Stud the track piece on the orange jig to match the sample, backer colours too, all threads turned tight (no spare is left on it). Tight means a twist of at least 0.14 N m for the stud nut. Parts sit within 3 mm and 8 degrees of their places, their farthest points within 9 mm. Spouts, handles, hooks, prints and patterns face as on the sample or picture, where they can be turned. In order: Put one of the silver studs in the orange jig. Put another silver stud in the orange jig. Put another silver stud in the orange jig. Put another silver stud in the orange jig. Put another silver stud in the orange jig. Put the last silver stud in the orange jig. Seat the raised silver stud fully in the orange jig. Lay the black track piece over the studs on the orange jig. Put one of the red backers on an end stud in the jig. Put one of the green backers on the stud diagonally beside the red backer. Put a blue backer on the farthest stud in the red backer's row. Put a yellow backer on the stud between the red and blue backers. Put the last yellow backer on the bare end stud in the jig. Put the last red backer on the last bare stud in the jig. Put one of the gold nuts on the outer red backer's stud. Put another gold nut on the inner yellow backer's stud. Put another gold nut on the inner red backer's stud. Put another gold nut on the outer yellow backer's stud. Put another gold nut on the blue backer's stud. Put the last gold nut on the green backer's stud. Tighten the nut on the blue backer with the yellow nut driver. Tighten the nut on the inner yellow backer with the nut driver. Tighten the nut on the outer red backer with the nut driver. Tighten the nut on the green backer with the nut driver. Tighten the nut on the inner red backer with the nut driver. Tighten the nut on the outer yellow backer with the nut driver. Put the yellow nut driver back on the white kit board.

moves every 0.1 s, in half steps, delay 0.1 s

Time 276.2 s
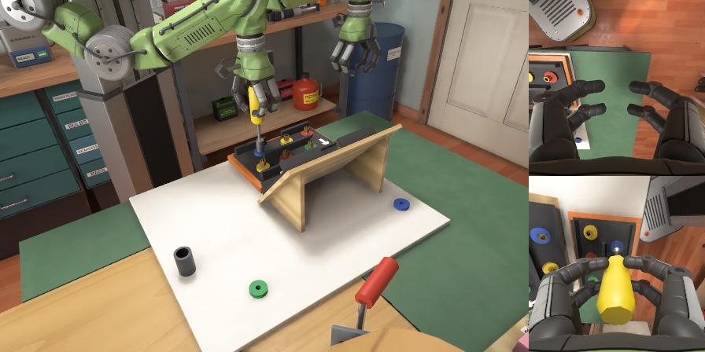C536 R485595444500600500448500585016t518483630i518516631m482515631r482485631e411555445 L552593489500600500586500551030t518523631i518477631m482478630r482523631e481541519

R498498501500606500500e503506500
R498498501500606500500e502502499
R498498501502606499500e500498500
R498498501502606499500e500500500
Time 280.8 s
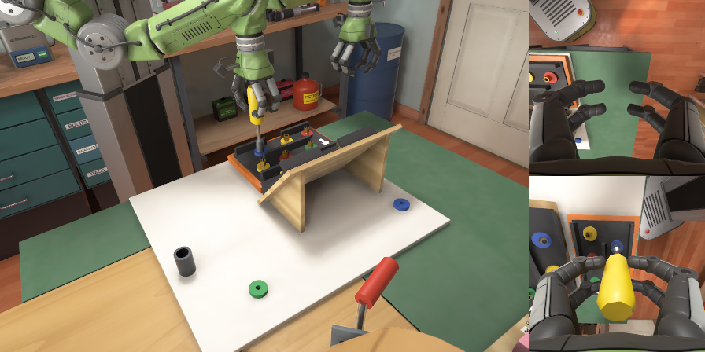C536 R485595444501600500436500577026t519479630i518521631m482521631r482479631e409548445 L552593489500600500586500551030t518523631i518477631m482478630r482523631e481540520

R498500501500386500500e502500499
R498498501499384498500e500500500
R497498500499384498500e500502500
R497498500500386500500e500500500
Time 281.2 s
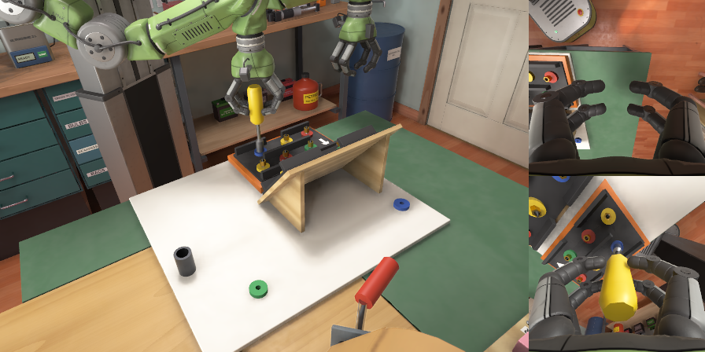C536 R485595444500600500400500505026t519479630i518521631m482521631r482479631e409548445 L552593489500600500586500551030t518523631i518477631m482478630r482523631e481540520

R497498500500386500500e503498500
R498498501500388500500e503502500
R498500501500392500500
R498500501500402500500
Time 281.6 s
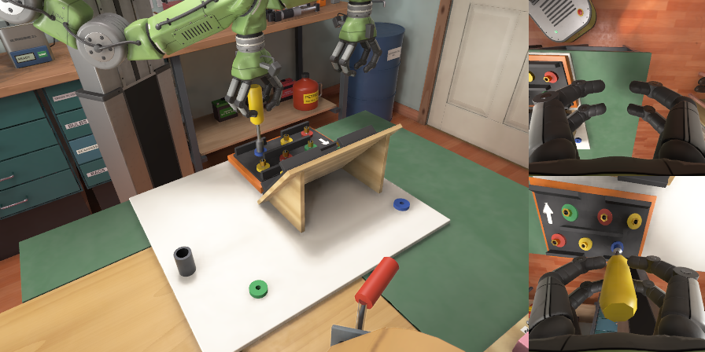C536 R485595444500600500429500430026t519479630i518521631m482521631r482479631e409548445 L552593489500600500586500551030t518523631i518477631m482478630r482523631e481540520

R497500500499420498500
R497500500499444498500
R497498500500470500500
hold
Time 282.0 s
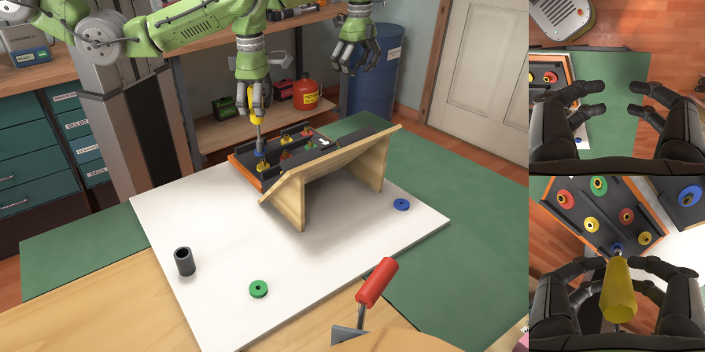C536 R485595444501600500480500402026t519479630i518521631m482521631r482479631e409546445 L552593489500600500586500551030t518523631i518477631m482478630r482523631e481540520

hold
hold
R498500501t499505501i500495500m500495500r500506500
hold
Rt500504500i500495500m500495500
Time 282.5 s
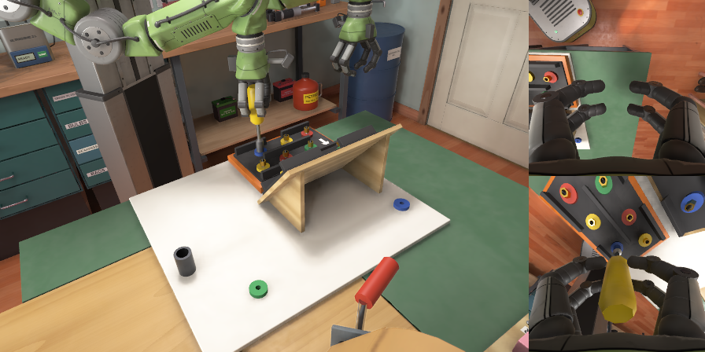C536 R485595444500600500484500401025t519480631i518521631m482520631r482480631e409546445 L552593489500600500586500551030t518523631i518477631m482478630r482523631e481540519

R497500500500502500500t500503500i500495500m500495500r500506500
R497500500500510500500i500499500m500499500r500501500
R498500501500524500500t500500499i500496498m500496498r500505498
R498500501500546500500t500506495i500487492m500487492r500513492
